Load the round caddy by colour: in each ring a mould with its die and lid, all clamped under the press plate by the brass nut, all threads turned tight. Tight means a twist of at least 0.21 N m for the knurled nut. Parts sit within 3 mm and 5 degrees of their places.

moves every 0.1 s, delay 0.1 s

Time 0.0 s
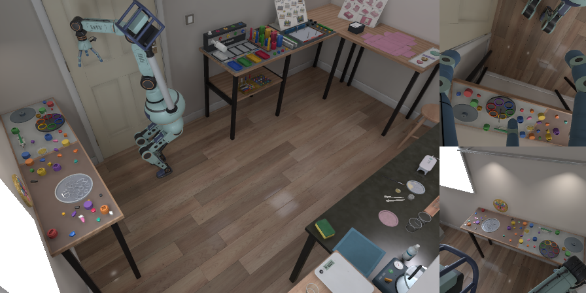C546 R283774719500600500545500410142t500418647i571541647m429541647e368726721

hold
B501501500
B504504501
B508507502
B513511503
B517515504
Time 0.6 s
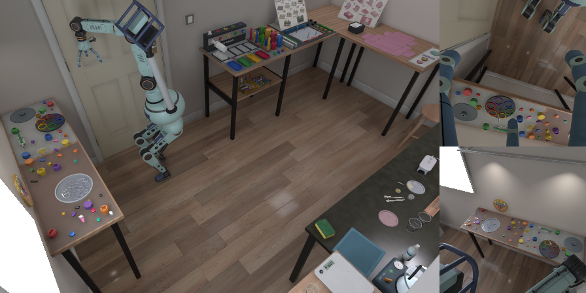C546 R282774717500600500545500411142t500418647i571541647m429541647e367726719

B521518505
B525521505
B528524506
B531527507
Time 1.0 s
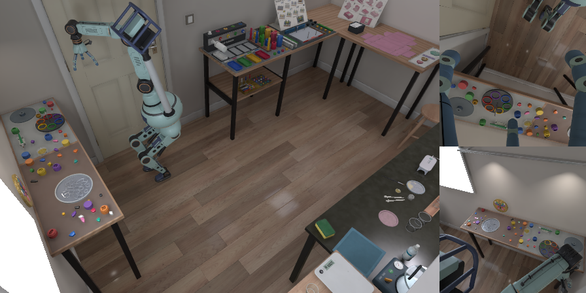C546 R278774705500600500546500411142t500418647i571541647m429541647e363726708

B534529508
B537532509
B539534509
B541535509
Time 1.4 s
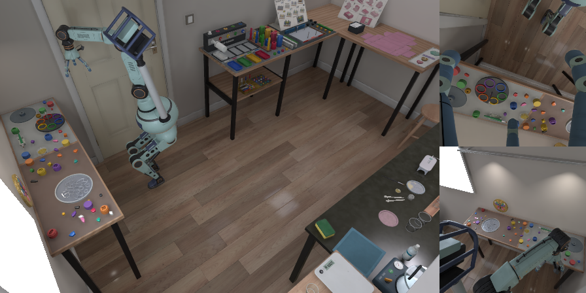C546 R271774685500600500548500412142t500418647i571541647m429541647e356726690

B542536509
B544538510
B545539510
B545539510
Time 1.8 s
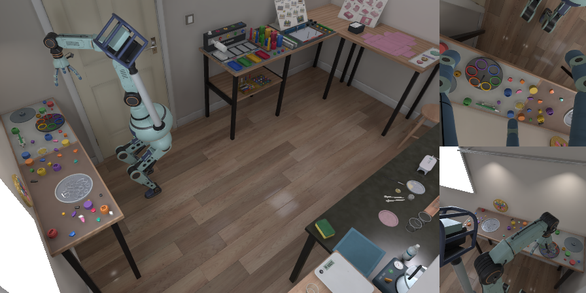C546 R263774659500600500551500414142t500418647i571541647m429541647e348726667

B545539511
B545539511
B544538510
B543538509
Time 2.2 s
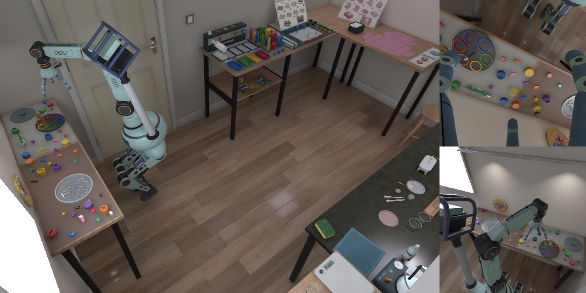C546 R255774632500600500553500415142t500418647i571541647m429541647e340726642

B542537509
B540534509
B537532509
B535530508
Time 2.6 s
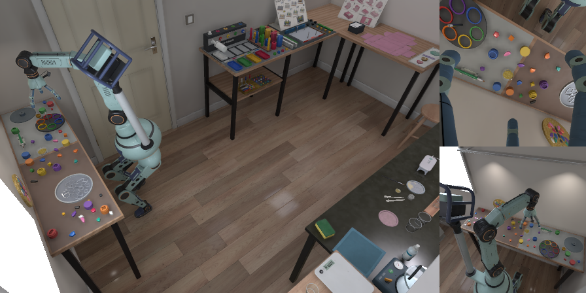C546 R249774606500600500556500417142t500418647i571541647m429541647e333726619

B532528507
B529525507
B526522506
B522519505
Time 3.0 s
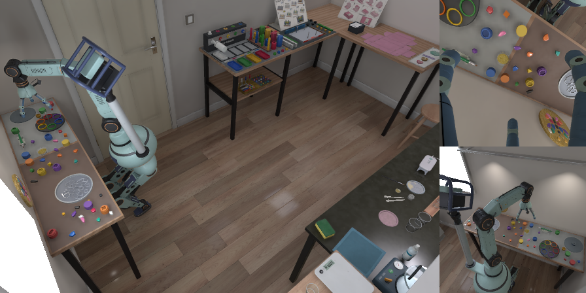C546 R245774586500600500558500418142t500418647i571541647m429541647e329726601

B518516504
B514512503
B510509502
B506505502
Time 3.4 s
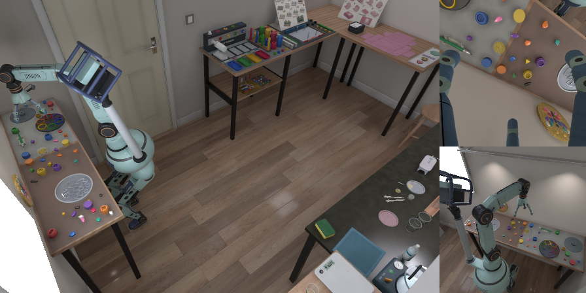C546 R242774574500600500559500419142t500418647i571541647m429541647e326726590

hold
hold
R501503492500502500500t500502500i498499500m502499500
R503506481500505500500t500512500i490494500m510494500
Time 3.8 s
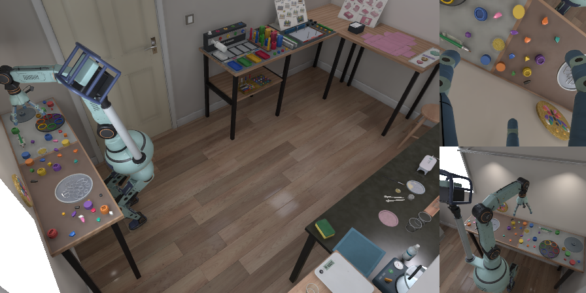C546 R242774572500600500559500419142t500418647i571541647m429541647e326726588

R505510468500507500500i490494500m510494500
R507513460500509500500t500510499i491495499m509495499
R509515454499512500500t500507499i491495499m509495499
R511517450499513500500t500506500i490495500m510495500
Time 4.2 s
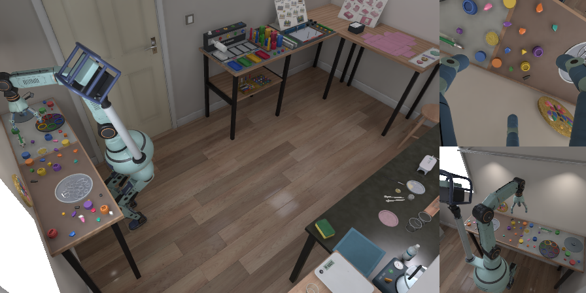C546 R244778560500600501551500414123t500430647i560535647m440535647e325726589

R513518450499513500500t500506500i489494500m511494500
R516519450499514500500t500506500i489494500m511494500
R518519451499514500500t500507500i490494500m510494500
R520519451499515500500t500508500i490494500m510494500
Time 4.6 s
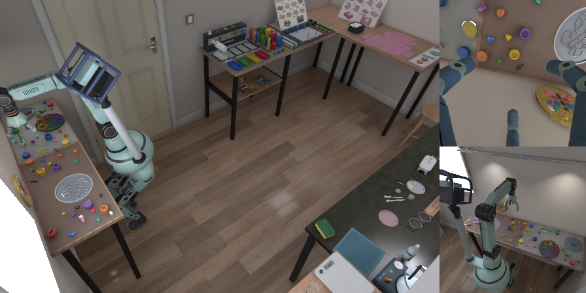C546 R250785538500600501532501405099t500438646i548528647m452528647e320726588

R522520452499515500500t500508500i490494500m510494500
R524520454499515499500t500509500i496497500m504497500
R527520457499515499500t500509500i496497500m504497500
R529521458499515500500t500511500i497498500m503498500
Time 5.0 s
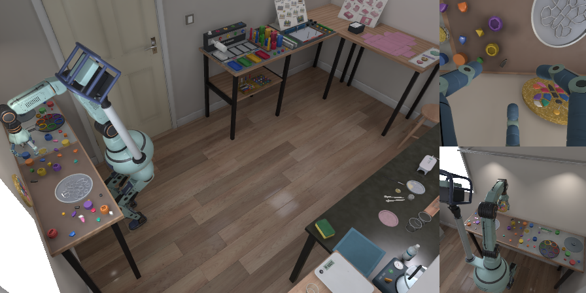C546 R259794518500600501511501401076t500448646i537522647m463522647e315728583

R532521459499515500500t500503500i494497499m506497499
R534521461499516500500t500513497i480489494m520489494
R536521464499516499500t500504499i495498499m505498499
R538521466499516499500t500516497i486492496m514492496
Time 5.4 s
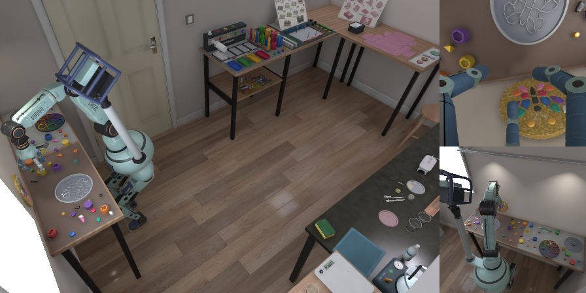C546 R273803500499600501487501401058t500458646i530517645m470517645e313730576

R540521469499516500500t500498502i510506503m490506503
R542521471499515500500
R544520474499515499500
R546521476499515499500
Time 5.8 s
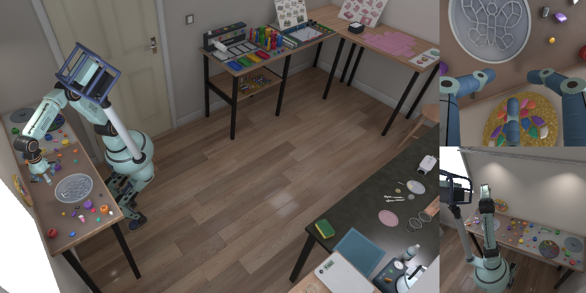C546 R290812486499600501465500406053t500463646i529517646m471517646e313732568

R546520479499515499500
R547519482499515499500
R549519484499514499500
R550519486499514499500
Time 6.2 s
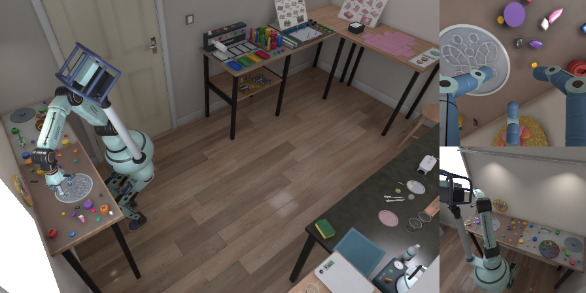C546 R310821477500600500444500417062t500461647i534520647m466520647e316734560

R551519488500514499500
R551518490500514500500
R550518492499513500500
R549519494499513499500
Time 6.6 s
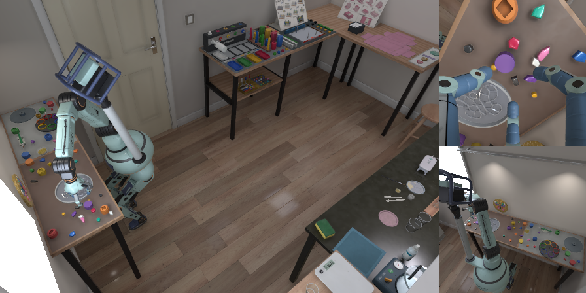C546 R332829472499600500428500430062t500461647i534520647m466520647e322737552

R543521496500512499500
R533520498500509499500
R521518499500507499500
R511515500500505499500
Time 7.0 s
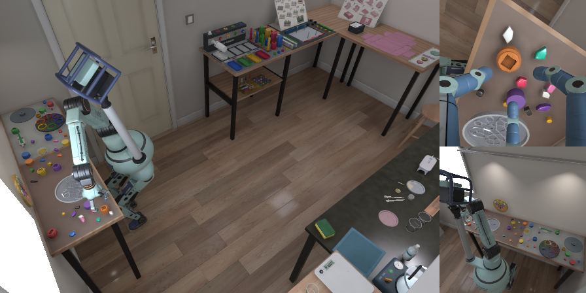C546 R351837470500600500417500444062t500461647i534520647m466520647e329740546

R505510500499503499500
R501506500
R500502500500501500500
hold
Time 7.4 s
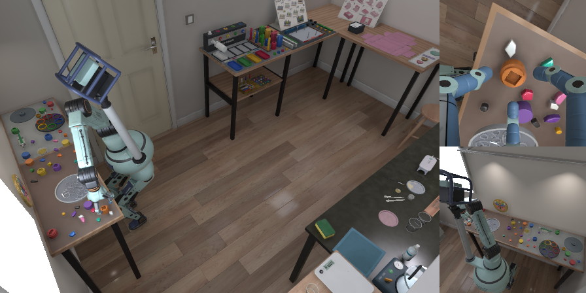C546 R354842470500600500415500448062t500461647i534520647m466520647e330742544

hold
hold
R500506500500504500500t500505500i496497500m504497500
R500512499500509500500
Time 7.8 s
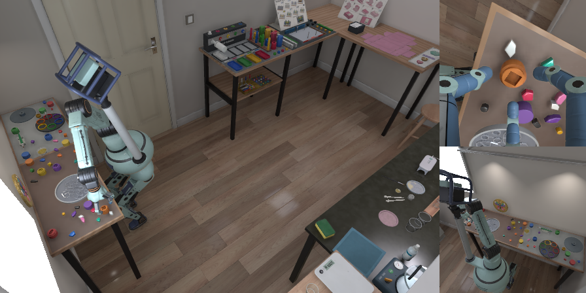C546 R354842470500600500414500449062t500461647i534520647m466520647e330742544

R500515499500507500500t500506500i496497500m504497500
R500516500t500505500i496498500m504498500
R500512500t500505500i496498500m504498500
R500505500t500505500i496498500m504498500
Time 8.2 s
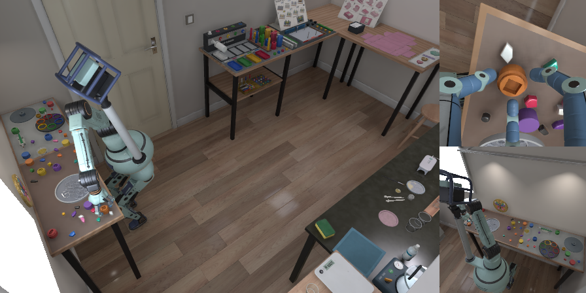C546 R354848469500600500410500456051t500467647i529517647m471517647e331744542

R500501500t500505500i496498500m504498500
Rt500505500i496498500m504498500
Rt500503500i496498500m504497500
Rt500502499i498498499m503498499
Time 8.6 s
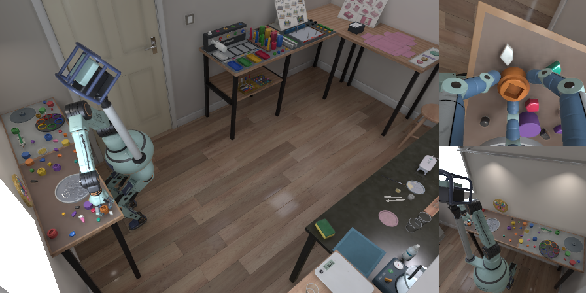C546 R354850469500600500410500456041t500473647i525515647m475515647e331744541

Rt500506497i494496497m507496497
Ri493496497m507496497
R500498500
R499490500
R496481501
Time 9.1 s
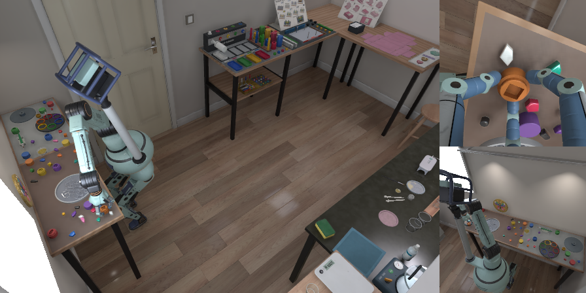C546 R354849469500600500410500456039t500474646i524514646m476514646e331744541

R484474504
R470472508
R457478512
R448486514500499500500
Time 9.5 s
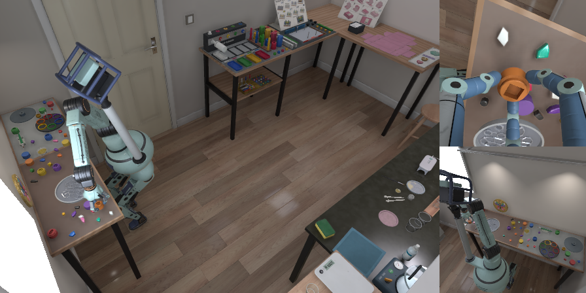C546 R347839471500600500410500456039t500474646i524514646m476514646e327740547

R445494516
R445498517
R445500519
R445500521
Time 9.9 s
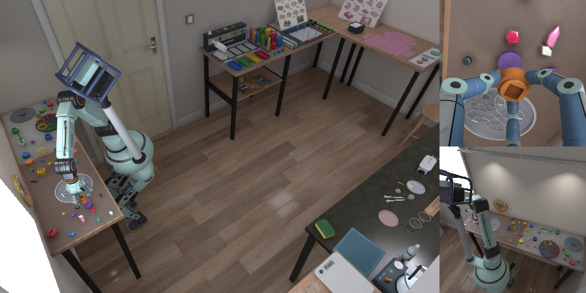C546 R324836478501600499411501455039t500474646i524514646m476514646e319736556

R446500522
R448500523
R448500525501499501500
R448500526
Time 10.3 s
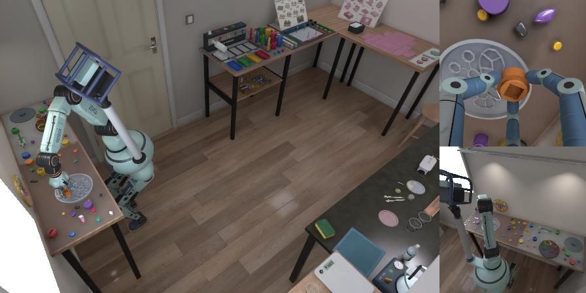C546 R300836488501600499411501455039t500474646i524514646m476514646e313733564

R449500528
R450500529
R451500530
R452501532
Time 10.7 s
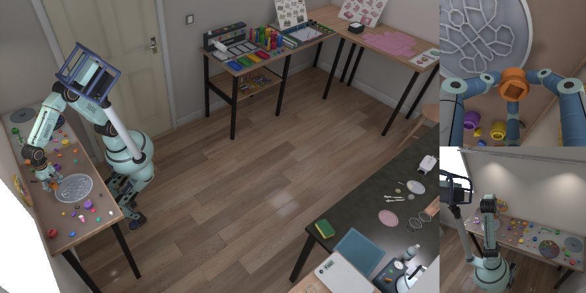C546 R278836500501600500411501454039t500474646i524514646m476514646e310732569

R453500535500499501500
R455500536
R455500538
R456500538
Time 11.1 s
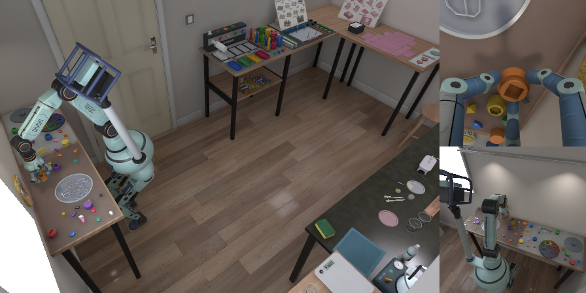C546 R258836515501600499411500454039t500474646i524514646m476514646e307732573

R458500540
R459500542
R462501543501499501500
R463501544
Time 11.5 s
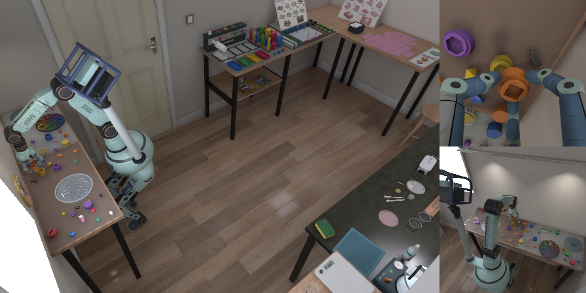C546 R239836532501600499411500454039t500474646i524514646m476514646e302733576

R465500546
R467500547
R468500548
R469500549
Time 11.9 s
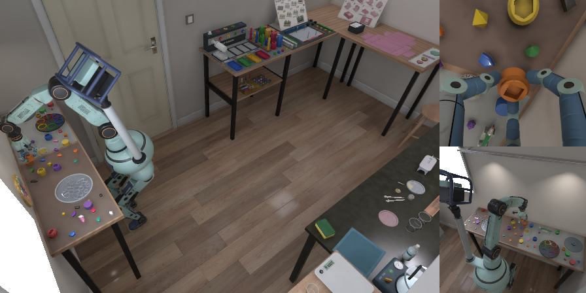C546 R224836552500600499412500453039t500474646i524514646m476514646e297734579

R471501551501499500500
R473501551
R475500552
R477500553t500504499m506495497
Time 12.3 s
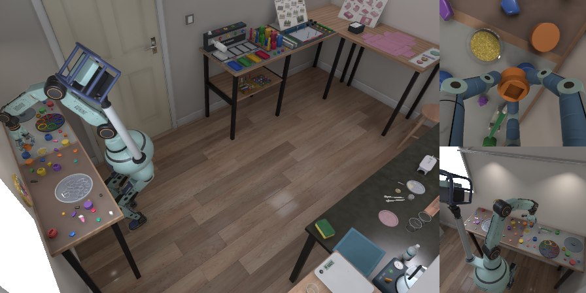C546 R211836574501600499412500452039t500474646i524514646m476514646e289737583

R479500553
R480500554
R482500555
R483501555501499501500
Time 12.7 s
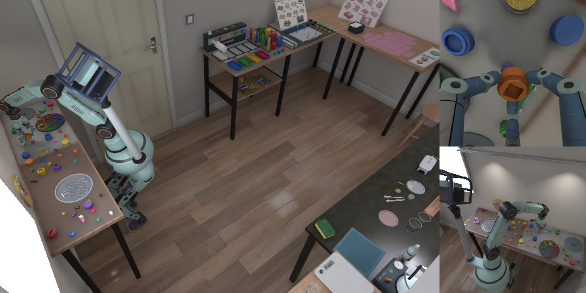C546 R202836597501600499412500452039t500473646i524514646m476514646e281741590

R485501556
R488500556
R494500557501500500500
R500501556
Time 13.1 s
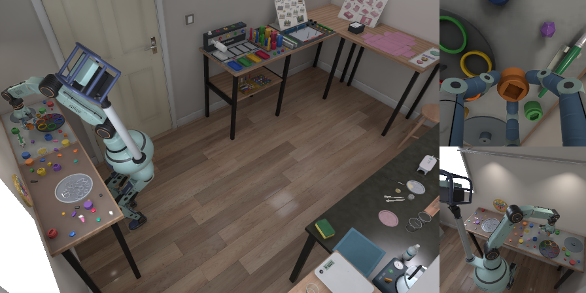C546 R195836622500600499413500451039t500473647i524514646m476514646e274746600

R505505549
R508509538
R506513524
R503514511
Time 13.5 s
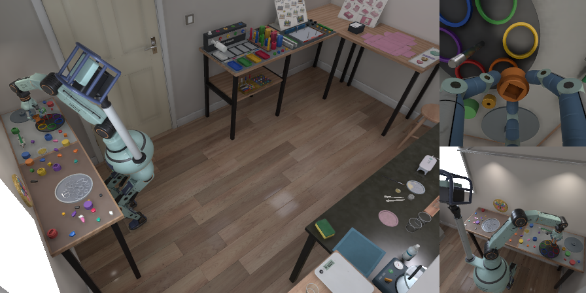C546 R197838643500600499413500451039t500473647i524514646m476514646e272749609

R501510503
R500505500
R500502500
hold
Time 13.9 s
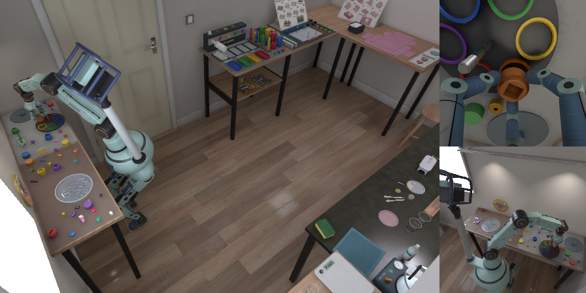C546 R198843646500600500413500451039t500473647i524514646m476514646e271750610

hold
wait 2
Rt500505498m506497498
R500500499
hold
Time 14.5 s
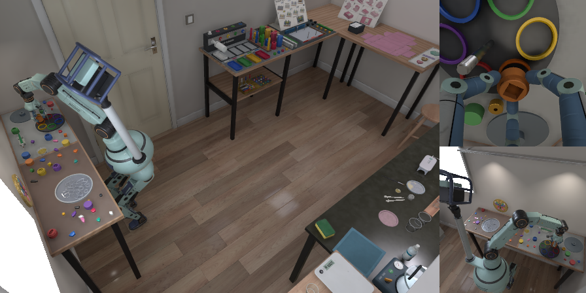C546 R198843646500600500413500451039t500473646i524514646m476514646e271750610

hold
hold
R500502498500499500500
R500504497
R500506498
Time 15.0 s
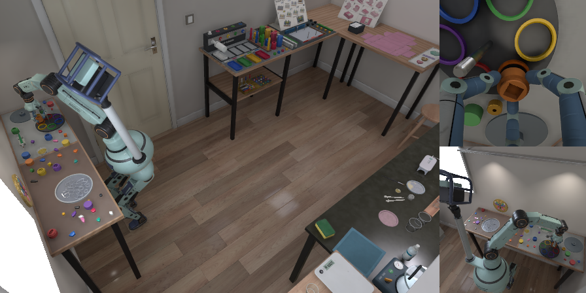C546 R198843645500600500413500450039t500473646i524514646m476514646e271750610

R501507500
R500506500
R500504500
hold
